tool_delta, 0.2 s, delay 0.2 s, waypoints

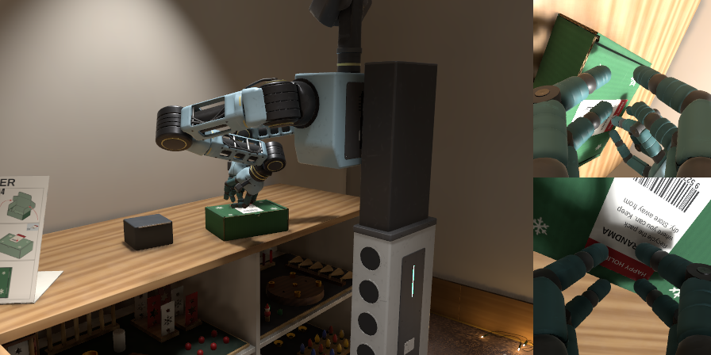R -89 365 1586, -1 100 2, -54 1 -84, 22, tips 19 -19 131, 19 19 131, -19 19 131, -19 -19 131. L -102 334 1443, -55 67 50, -65 -72 25, 18, tips 19 17 131, 19 -17 131, -19 -17 131, -19 17 131. Base. Camera 1230, 0 18 98, 100 0 0

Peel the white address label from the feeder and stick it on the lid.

R500501500499500499499t500500500i500500500m500501500r500500500 L502501500500500500500t500500501i500500500m500500500r500499500 B500500500
